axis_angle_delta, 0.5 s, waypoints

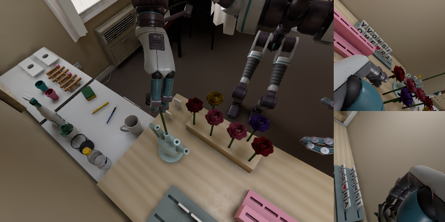R 902 -297 417, 31 -8 -95, 78 59 21, 59, tips 22 18 153, 30 98 155, 6 97 155. L 695 145 249, -17 -97 -15, -93 11 34, 119, tips 21 14 152, 30 -130 154, 6 -130 154. Base. Camera 1133 -103 807, -43 -32 -84, -45 89 -11

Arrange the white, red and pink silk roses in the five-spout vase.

right position: 0.2 0.0 -2.1; gripper: 4.4; thumb: 0.1 0.9 -0.1; index: 0.0 -0.6 -0.1; middle: 0.0 -0.3 -0.1
left position: 0.0 0.0 0.0; thumb: 0.0 0.0 0.0; index: 0.0 0.0 0.0; middle: 0.0 0.0 0.0
